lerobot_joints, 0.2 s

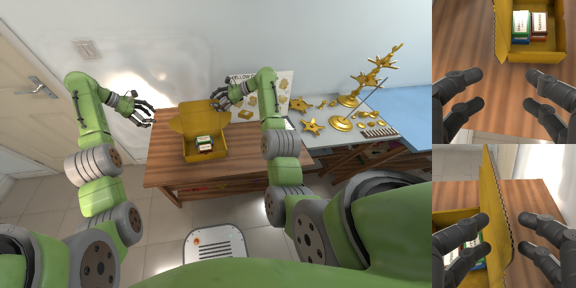R joints 9 28 62 13 93 -113 41, 682 -83 1048, 22 80 -56, 98 -17 14, 30, tips 18 -23 146, 18 23 147, -18 23 147, -18 -23 147. L joints 19 32 62 13 90 -136 47, 643 231 1027, 13 -58 -80, -99 -8 -11, 44, tips 19 30 146, 18 -30 147, -18 -30 147, -18 30 147. Torso joints 684. Base. Head -8 55. Camera 106 -9 1520, 57 -8 -82, -14 -99 0
{"right_j1.pos": 9.1, "right_j2.pos": 27.7, "right_j3.pos": 62.2, "right_j4.pos": 12.8, "right_j5.pos": 92.6, "right_j6.pos": -112.5, "right_j7.pos": 41.2, "right_grip.pos": 24, "right_thumb_x.pos": 18.5, "right_thumb_y.pos": -22.8, "right_thumb_z.pos": 146.4, "right_index_x.pos": 18.4, "right_index_y.pos": 23.0, "right_index_z.pos": 146.7, "right_middle_x.pos": -18.4, "right_middle_y.pos": 23.4, "right_middle_z.pos": 146.7, "right_ring_x.pos": -18.4, "right_ring_y.pos": -23.2, "right_ring_z.pos": 146.8, "left_j1.pos": 18.6, "left_j2.pos": 31.5, "left_j3.pos": 62.5, "left_j4.pos": 13.3, "left_j5.pos": 89.6, "left_j6.pos": -136.3, "left_j7.pos": 46.9, "left_grip.pos": 35, "left_thumb_x.pos": 18.6, "left_thumb_y.pos": 29.7, "left_thumb_z.pos": 146.3, "left_index_x.pos": 18.4, "left_index_y.pos": -30.4, "left_index_z.pos": 146.7, "left_middle_x.pos": -18.4, "left_middle_y.pos": -30.2, "left_middle_z.pos": 146.5, "left_ring_x.pos": -18.4, "left_ring_y.pos": 30.2, "left_ring_z.pos": 146.9, "t1.pos": 684.4, "forward.pos": 0.0, "left.pos": 0.0, "turn_left.pos": 0.0, "pan.pos": -8.1, "tilt.pos": 54.9}

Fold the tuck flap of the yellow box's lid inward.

{"right_j1.pos": 9.2, "right_j2.pos": 27.6, "right_j3.pos": 62.5, "right_j4.pos": 12.9, "right_j5.pos": 92.5, "right_j6.pos": -112.5, "right_j7.pos": 41.4, "right_grip.pos": 16, "right_thumb_x.pos": 18.5, "right_thumb_y.pos": -17.8, "right_thumb_z.pos": 146.4, "right_index_x.pos": 18.4, "right_index_y.pos": 18.0, "right_index_z.pos": 146.7, "right_middle_x.pos": -18.4, "right_middle_y.pos": 18.4, "right_middle_z.pos": 146.7, "right_ring_x.pos": -18.4, "right_ring_y.pos": -18.2, "right_ring_z.pos": 146.8, "left_j1.pos": 18.7, "left_j2.pos": 31.5, "left_j3.pos": 62.6, "left_j4.pos": 13.4, "left_j5.pos": 89.6, "left_j6.pos": -136.3, "left_j7.pos": 46.9, "left_grip.pos": 35, "left_thumb_x.pos": 18.6, "left_thumb_y.pos": 30.5, "left_thumb_z.pos": 146.0, "left_index_x.pos": 18.4, "left_index_y.pos": -30.1, "left_index_z.pos": 146.7, "left_middle_x.pos": -18.4, "left_middle_y.pos": -30.6, "left_middle_z.pos": 146.9, "left_ring_x.pos": -18.4, "left_ring_y.pos": 30.1, "left_ring_z.pos": 146.9, "t1.pos": 684.3, "forward.pos": 0.0, "left.pos": 0.0, "turn_left.pos": 0.0, "pan.pos": -8.1, "tilt.pos": 54.9}
